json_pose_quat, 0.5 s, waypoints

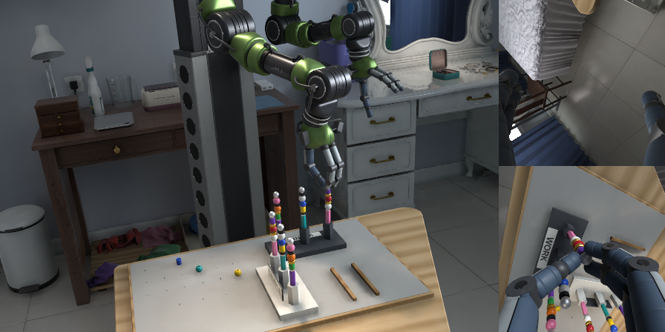R 625 -187 172, 23 2 -97, 97 10 23, 2, tips 0 -9 145, 12 11 147, -12 9 147. L 438 224 246, 66 0 -76, -75 6 -65, 126, tips 0 75 145, 12 -74 147, -12 -74 147. Base. Camera 1452 -957 670, -77 52 -37, 59 81 -9
{"right": {"position": [0.625, -0.187, 0.172], "rotation": [0.080, 0.664, 0.738, 0.086], "gripper": 0.002, "thumb": [0.000, -0.009, 0.145], "index": [0.012, 0.011, 0.147], "middle": [-0.012, 0.009, 0.147]}, "left": {"position": [0.438, 0.224, 0.246], "rotation": [0.253, -0.643, 0.681, -0.242], "gripper": 0.126, "thumb": [0.000, 0.075, 0.145], "index": [0.012, -0.074, 0.147], "middle": [-0.012, -0.074, 0.147]}, "base": [0.000, 0.000, 0.000]}

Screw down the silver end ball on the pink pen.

{"right": {"position": [0.626, -0.185, 0.172], "rotation": [0.111, 0.976, 0.186, 0.021], "gripper": 0.000, "thumb": [0.000, -0.003, 0.142], "index": [0.012, 0.007, 0.146], "middle": [-0.012, 0.004, 0.145]}, "left": {"rotation": [0.252, -0.643, 0.681, -0.241]}}
